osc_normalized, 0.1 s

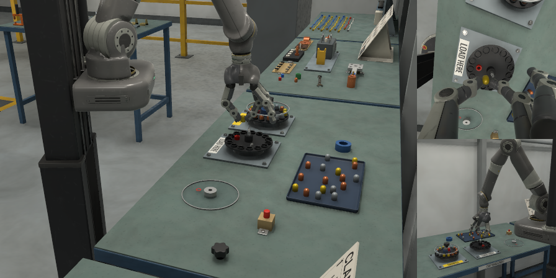R 451 80 130, 6 0 -100, 99 -12 6, 9, tips 0 -19 176, 30 94 176, 0 13 177, -30 94 176. Base. Camera 316 -1314 666, 1 91 -41, 100 -2 0

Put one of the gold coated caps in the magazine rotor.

[-0.066, 0.055, -0.070, -0.001, 0.000, 0.031, 1.00, 0.000, -0.013, 0.004, 0.000, 0.000, 0.000, 0.000, 0.019, 0.012, 0.000, 0.000, 0.000, 0.000, 0.000, 0.000]
